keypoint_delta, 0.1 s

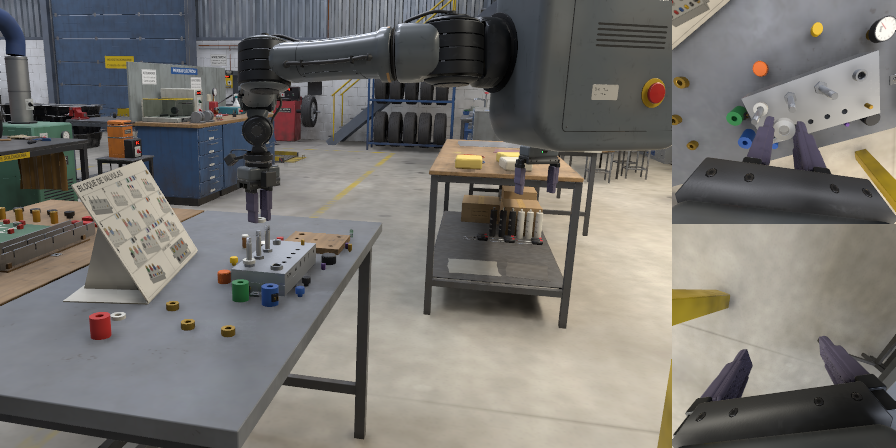R 564 280 1645, 0 100 0, -96 0 -29, 94. L -180 319 1406, 0 100 -1, 68 0 73, 29. Base. Camera 485, 0 23 97, 100 -2 0

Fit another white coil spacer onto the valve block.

R500500500500500500500499500 L506495556496500498503500506 B500500500
